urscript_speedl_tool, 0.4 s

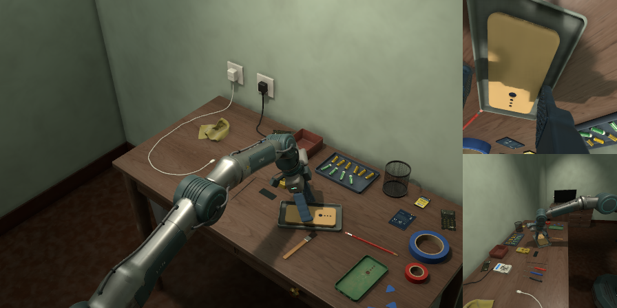R 176 1251 1314, 38 92 1, 15 -7 99, 82. Camera 1295, -4 62 78, 100 6 0

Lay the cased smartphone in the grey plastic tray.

speedl(in_tool([0.011, -0.046, -0.036, -0.18, 0.08, -0.48]), a=5)
rq_move(137)
